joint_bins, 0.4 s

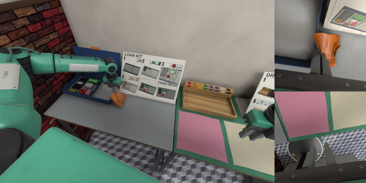R joints 90 63 -86 128 -88 93 -122, 450 -271 236, 0 0 -100, 13 -99 0, 22. L joints 90 61 -110 99 87 -70 46, 566 393 82, 0 0 -100, 13 -99 0, 2. Torso joints 666. Base. Head 24 46. Camera 128 32 657, 63 28 -73, 40 -92 0

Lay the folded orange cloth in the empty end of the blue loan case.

127 128 128 128 127 127 128 51 121 135 127 86 141 135 77 1 130 128 128 128 128 128
